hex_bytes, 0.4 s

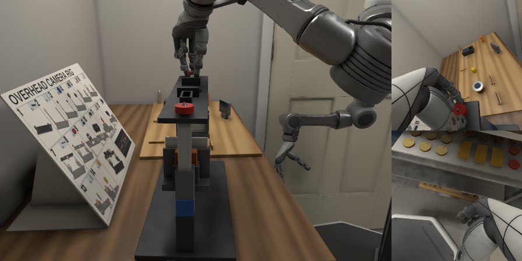R 426 621 1201, 52 78 -35, -81 58 9, 104, tips 9 -10 133, 25 112 135, 7 113 135, -11 113 131. L -6 112 772, 0 100 0, 42 0 -91, 18, tips 15 -32 134, 25 -67 136, 5 -65 135, -12 -46 60. Base. Camera 1177, 0 33 94, 100 0 0

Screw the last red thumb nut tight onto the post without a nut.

8008008008008008000008008008008008008008008008008008008008017FF7EF800800800CDD7E69B68A882C70E8537FD74B84F800800800800800800
